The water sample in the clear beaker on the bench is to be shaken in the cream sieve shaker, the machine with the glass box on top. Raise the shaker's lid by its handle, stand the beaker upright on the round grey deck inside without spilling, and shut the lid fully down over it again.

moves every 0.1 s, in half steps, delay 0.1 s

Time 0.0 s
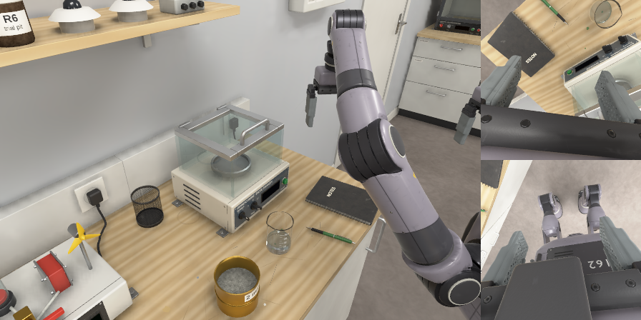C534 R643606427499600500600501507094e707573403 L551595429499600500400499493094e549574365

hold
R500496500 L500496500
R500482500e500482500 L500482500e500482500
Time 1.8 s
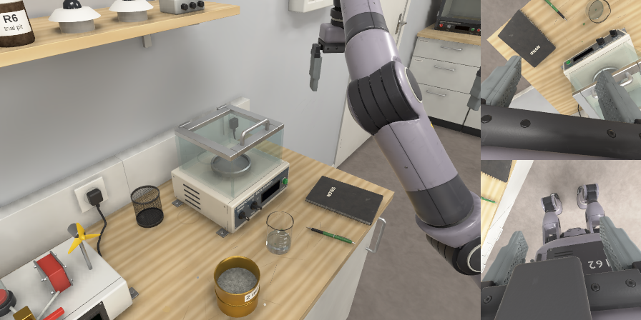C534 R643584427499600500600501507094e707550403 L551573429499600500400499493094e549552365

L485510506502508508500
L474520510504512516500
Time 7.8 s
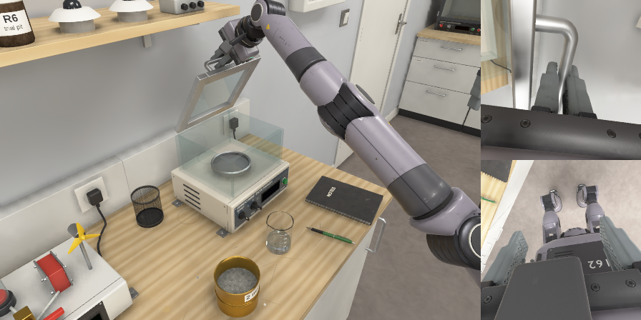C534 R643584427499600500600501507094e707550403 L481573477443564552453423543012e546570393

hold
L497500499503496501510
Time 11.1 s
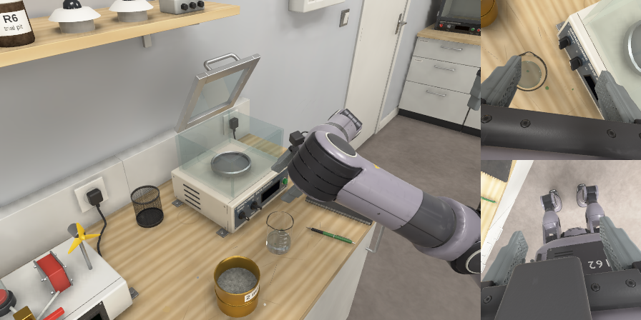C534 R643584427499600500600501507094e707550403 L522636419438579502486486598094e527574354

L519562461479508503500
L513540474485504502500
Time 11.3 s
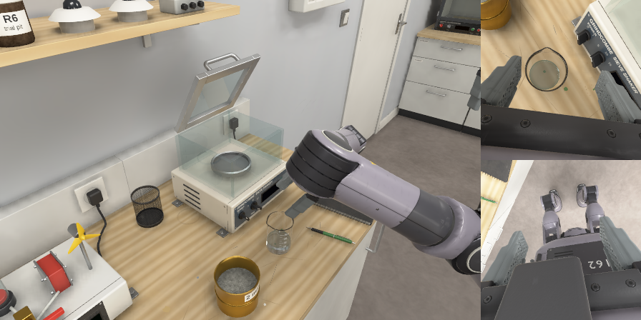C534 R643584427499600500600501507094e707550403 L525645414437578497490495599094e527574356

L506520490
L502506496
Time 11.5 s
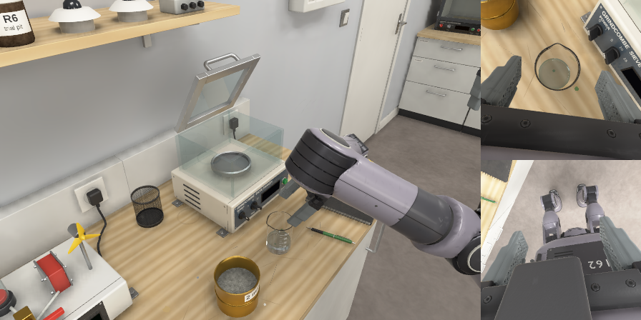C534 R643584427499600500600501507094e707550403 L526648411437577494491500600094e527575359

L500500500
hold
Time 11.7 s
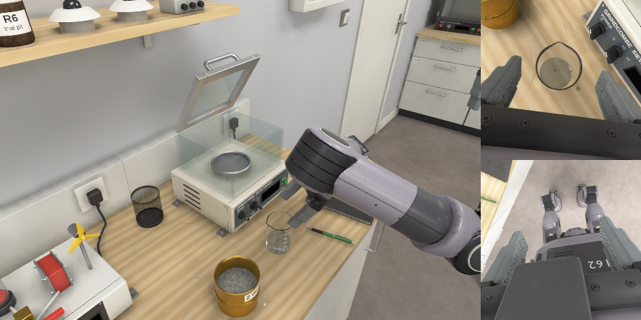C534 R643584427499600500600501507094e707550403 L526648411437577494491500600094e527575359

L498502501500502500500
L493512499
L487526498500500500500
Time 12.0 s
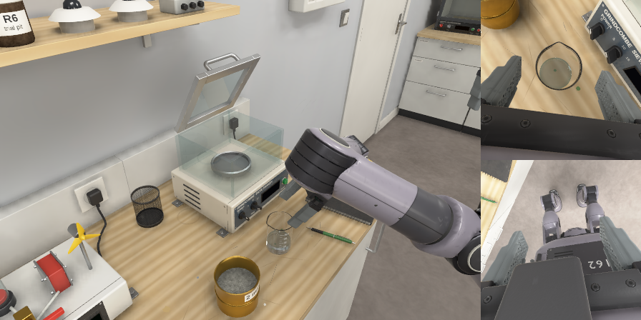C534 R643584427499600500600501507094e707550403 L526649411437577494491500600094e527575359

L477544497
L470556496
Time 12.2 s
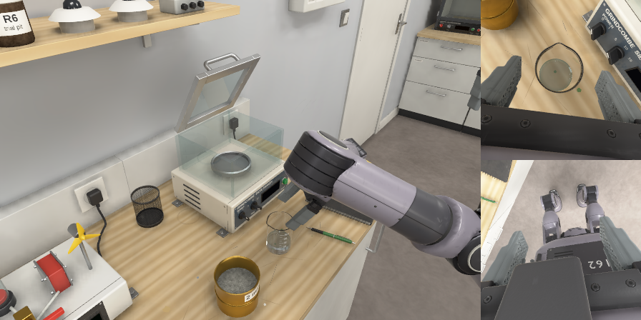C534 R643584427499600500600501507094e707550403 L525651411437577494491500600094e526576359

L472554495
L477546497
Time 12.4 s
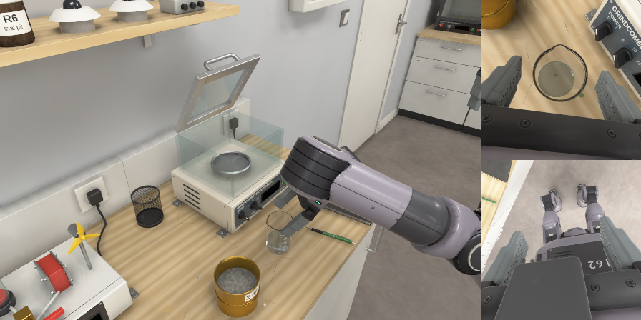C534 R643584427499600500600501507094e707550403 L522657411437577494491500600094e525579360

L484532500
L490520499
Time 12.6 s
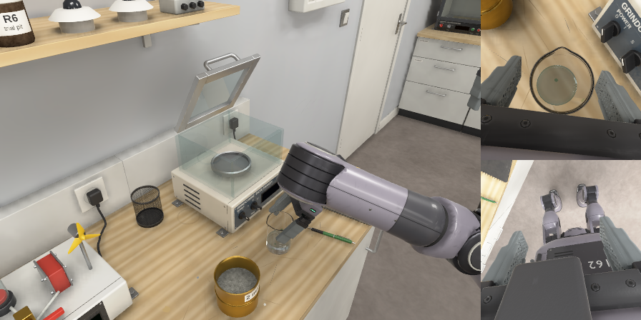C534 R643584427499600500600501507094e707550403 L519662410437577494491500600094e524582360

L496510500
hold
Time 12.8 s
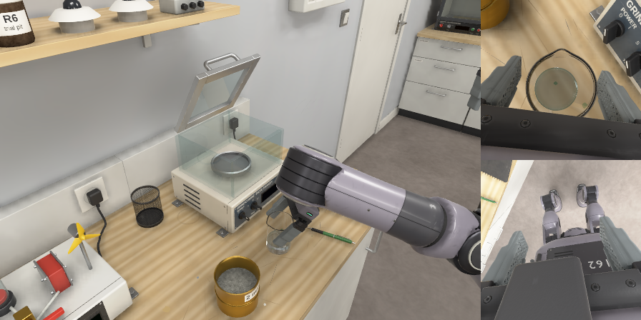C534 R643584427499600500600501507094e707550403 L518664410437577494491500600094e523583360

L500500500
L500500500500500500472
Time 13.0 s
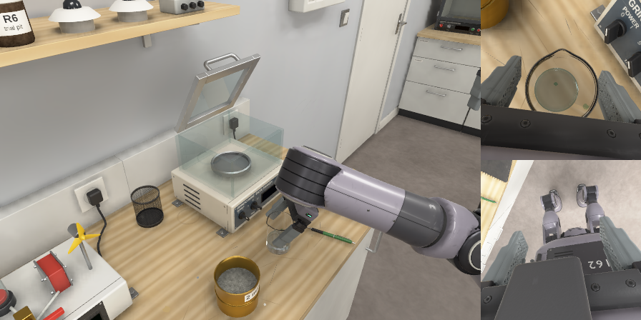C534 R643584427499600500600501507094e707550403 L518665410437577494491500600094e523583360

hold
hold
hold
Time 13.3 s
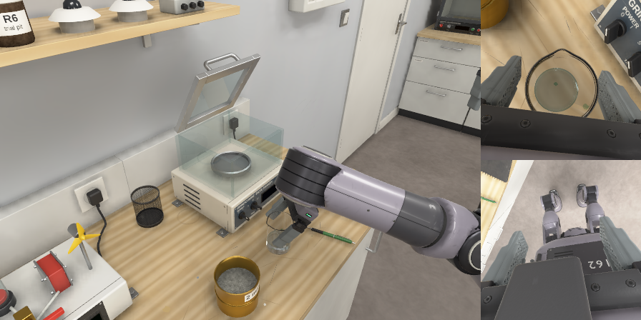C534 R643584427499600500600501507094e707550403 L518665410437577494491500600094e523583360

hold
hold
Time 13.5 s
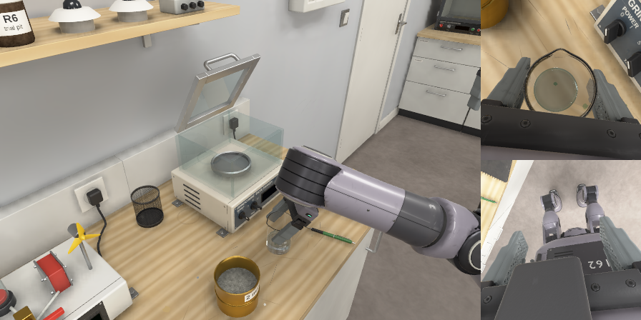C534 R643584427499600500600501507094e707550403 L518665410437577494491500600073e523583360

hold
hold
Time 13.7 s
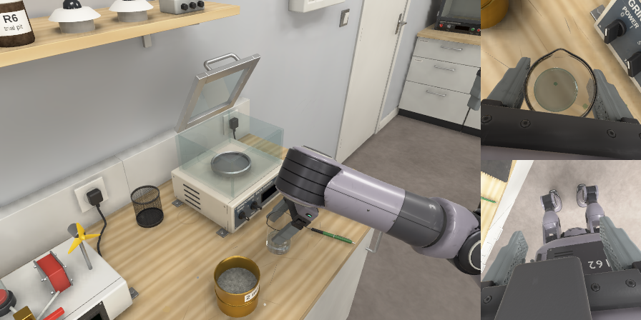C534 R643584427499600500600501507094e707550403 L518665410437577494491500600073e523583360

L500492500
L500484500
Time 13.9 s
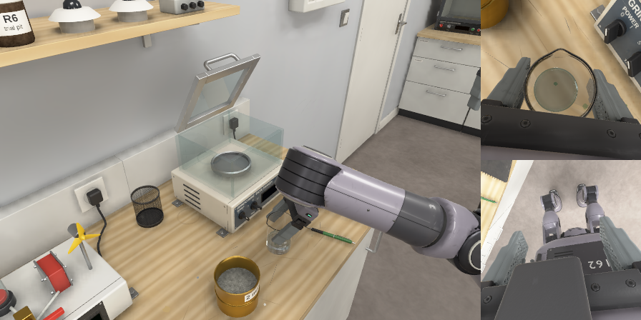C534 R643584427499600500600501507094e707550403 L518665410437577494491500600073e523583361

L499466503
L498450505
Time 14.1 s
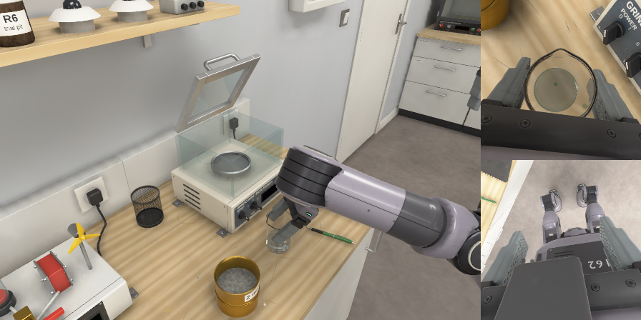C534 R642584427499600500600501507094e707550403 L518663410437577494491500600073e524582360

L495432512
L492418518
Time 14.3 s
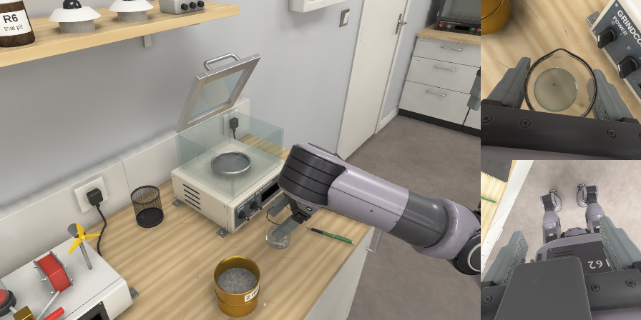C534 R643584427499600500600501507094e707550403 L518658411437577494491500600073e524580358

L488406528
L485400534500502500500
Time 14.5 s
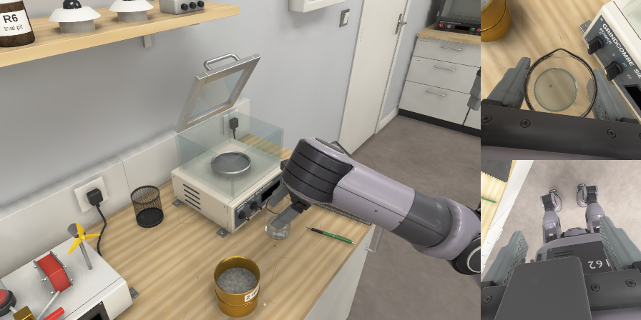C534 R642584427499600500600501507094e707550403 L516648413437577494491500600073e527574355

L484398537
L484396537
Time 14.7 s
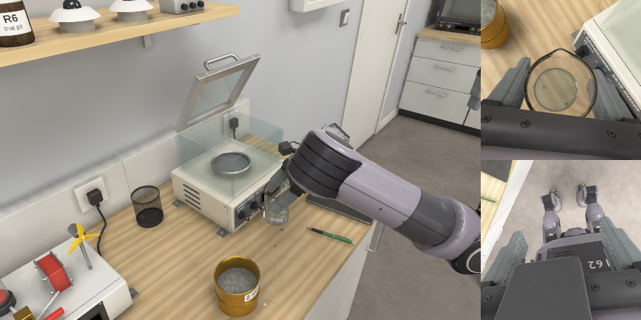C534 R643584427499600500600501507094e707550403 L515640416437577494491500600073e528573355

L484398537
L483398535
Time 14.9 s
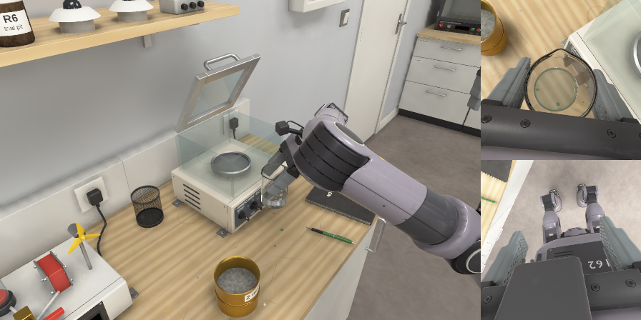C534 R642584427499600500600501507094e707550403 L513626421437578495492500600073e532567356

L482402538501502502500
L482406540
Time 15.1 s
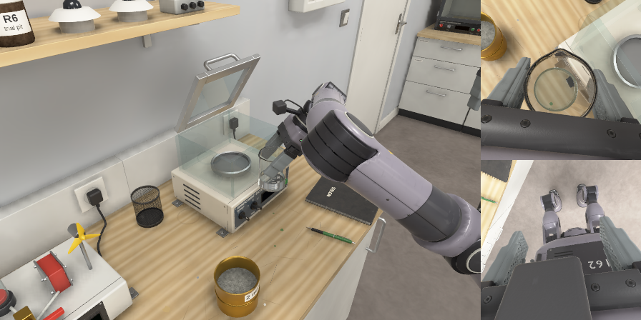C534 R643584427499600500600501507094e707550403 L512618424437578494492500600073e533565357

L478422547
L473442554
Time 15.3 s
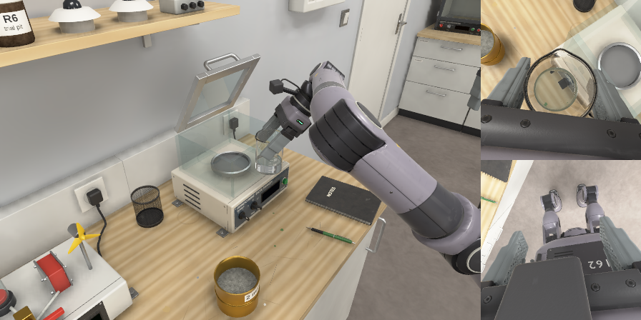C534 R643584427499600500600501507094e707550403 L510608428437577495492500600073e536562359

L469468566
L466486574501502502500e513514571
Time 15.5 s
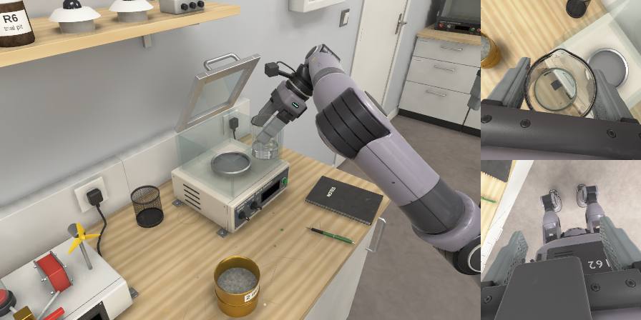C534 R643584427499600500600501507094e707550403 L507601434437577495492500600073e539560364

L462496579e511524576
L461500577e511532581
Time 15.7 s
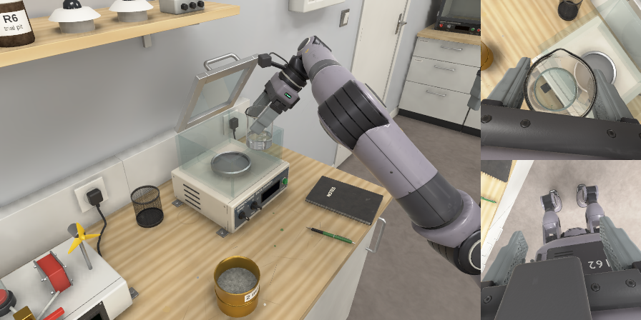C534 R643584427499600500600501507094e707550403 L504600442437577495493500600073e540561372

L466502570e518532577
L472502560e519532570
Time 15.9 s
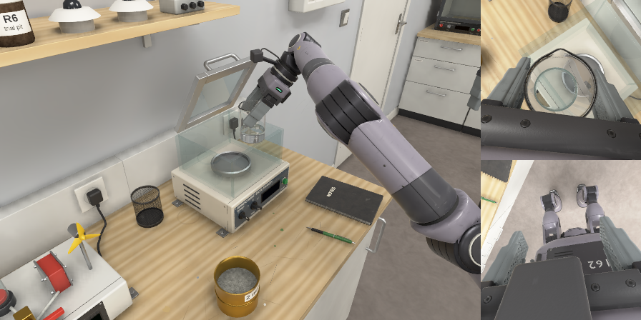C534 R642584427499600500600501507094e707550403 L499600452437578496493500600073e543566385

L479500544e515528551
L485500527e509520532
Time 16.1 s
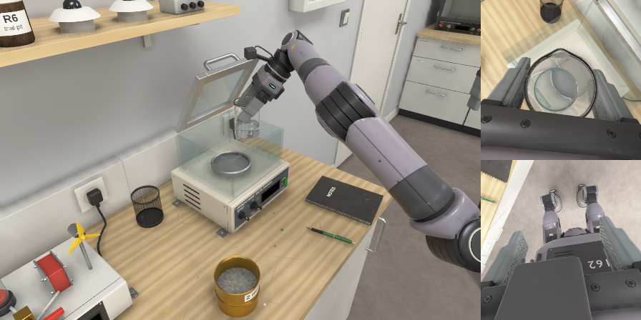C534 R642584427499600500600501507094e707550403 L497600457437577496493500600073e544568388

L493500511
hold
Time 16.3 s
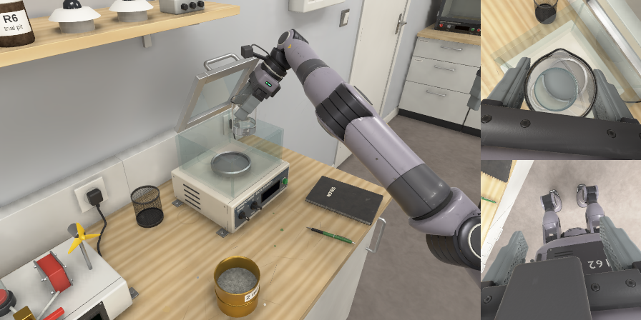C534 R642584427499600500600501507094e707550403 L495600460437577496494500600073e545570392

hold
hold
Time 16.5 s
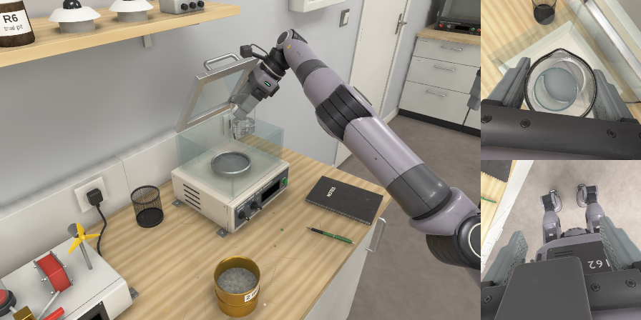C534 R642584427499600500600501507094e707550403 L495600460437577496494500600073e545571393

L500508500
L500522500
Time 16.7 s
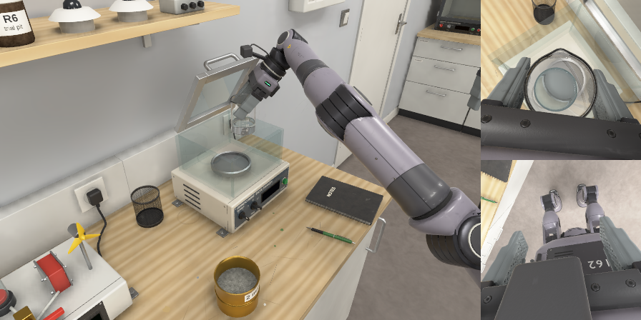C534 R643584427499600500600501507094e707550403 L495600460436577496494500600073e545570393

L499544498
L499560498
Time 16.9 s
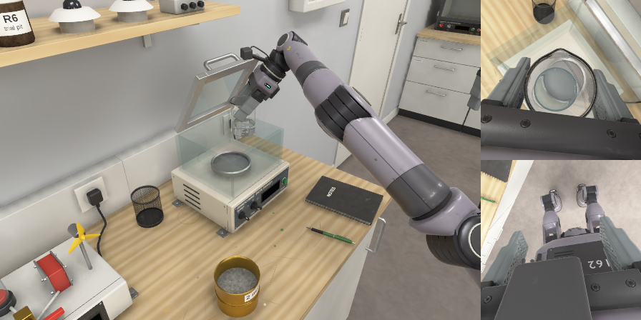C534 R643584427499600500600501507094e707550403 L495602460436577496494500600073e544571392

L497568502
L494566506
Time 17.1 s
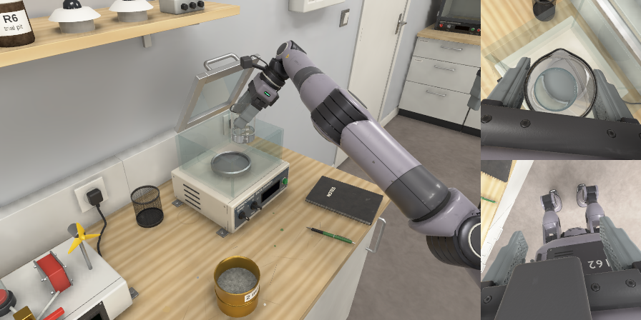C534 R643584427499600500600501507094e707550403 L494609460436577496494500600073e542572391

L486558512
L479550519
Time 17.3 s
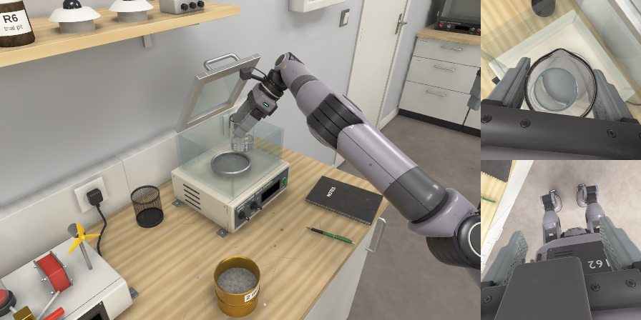C534 R643584427499600500600501507094e707550403 L493618461436577496494500600073e540576392

L474544524
L474540526
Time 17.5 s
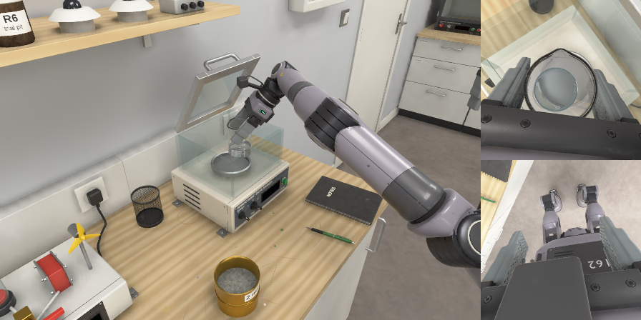C534 R643584427499600500600501507094e707550403 L491623463437577496493500600073e541579396

L474538524
L477536520
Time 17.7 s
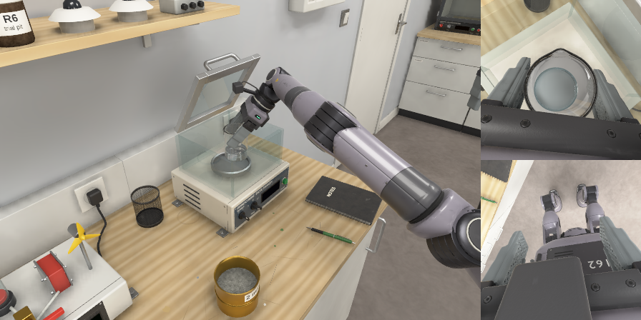C534 R642584427499600500600501507094e707550403 L489626465437577496493500600073e542581398

L485530513
L493524508
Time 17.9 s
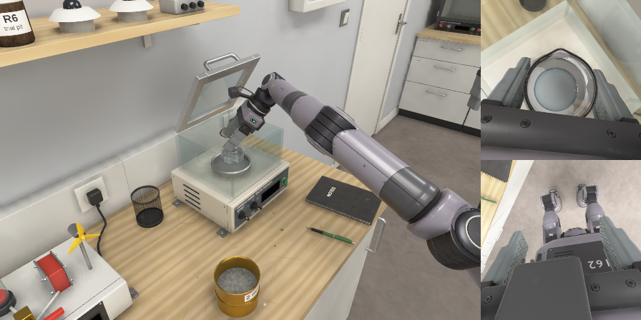C534 R643584427499600500600501507094e707550403 L486630468437577496493500600073e542585401

L497518502
L500516500
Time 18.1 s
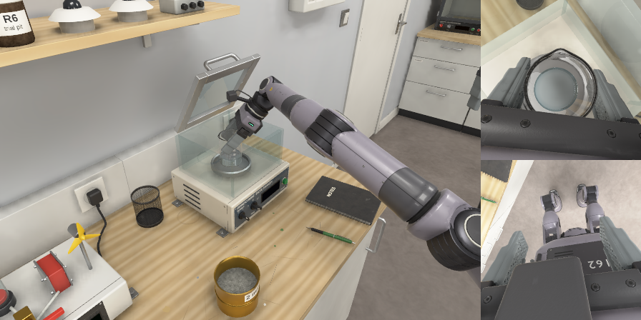C534 R643584427499600500600501507094e707550403 L485634469437577496494500600073e543588402

L500512500
L500508500
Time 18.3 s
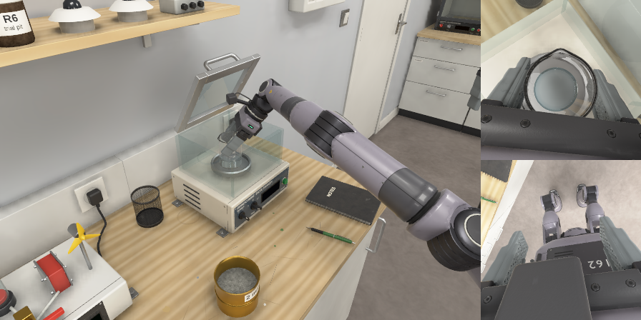C534 R643584427499600500600501507094e707550403 L485635469437577496494500600073e543588402

hold
hold
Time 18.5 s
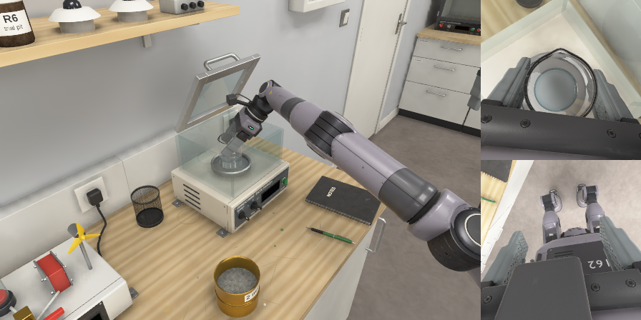C534 R643584427499600500600501507094e707550403 L485635469436577496494500600073e543588402

L500504500500500500521
L500500500
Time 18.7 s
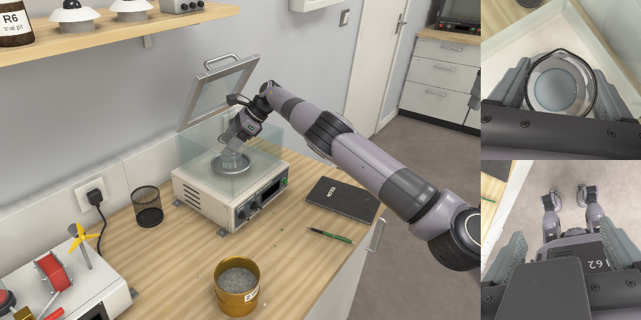C534 R643584427499600500600501507094e707550403 L485635469436577496494500600073e543588403

hold
L500500500
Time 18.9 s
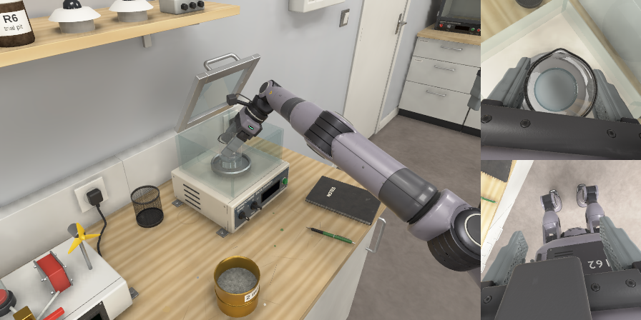C534 R643584427499600500600501507094e707550403 L485635469436577496494500600073e543588402

hold
hold
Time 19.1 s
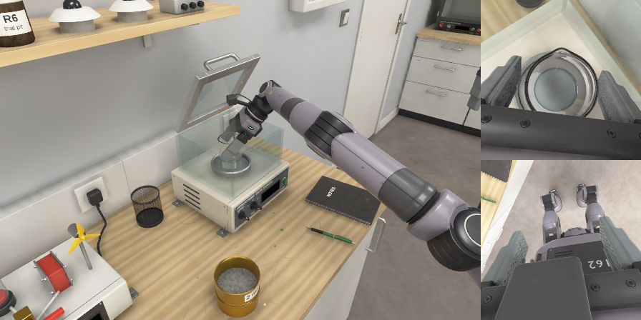C534 R643584427499600500600501507094e707550403 L485635469436577496494500600094e543588402

hold
hold
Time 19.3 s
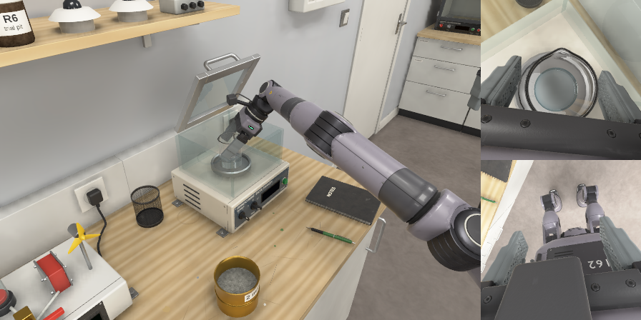C534 R643584427499600500600501507094e707550403 L485635469436577496494500600094e543588402

L507492501
L516480500
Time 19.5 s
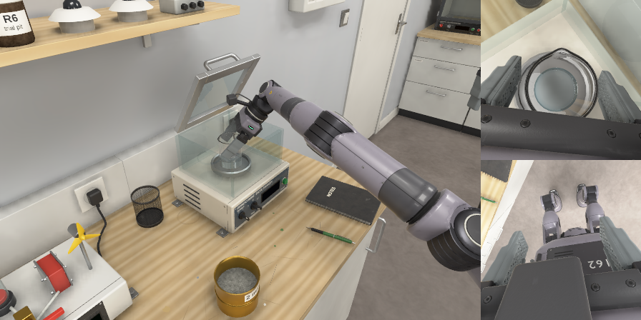C534 R643584427499600500600501507094e707550403 L485635469436577496494500600094e543588402

L529464502
L539452501
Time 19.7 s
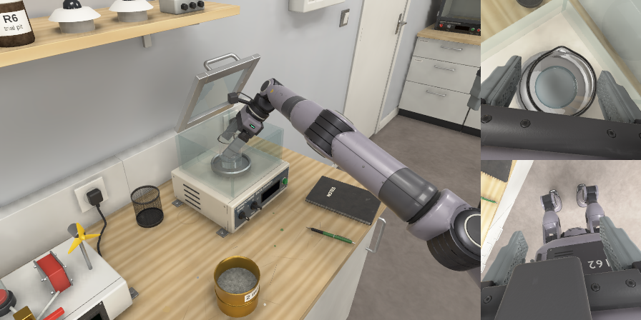C534 R643584427499600500600501507094e707550403 L487633469436577496494500600094e543585402

L544440496502498499500
L540434486506498499500
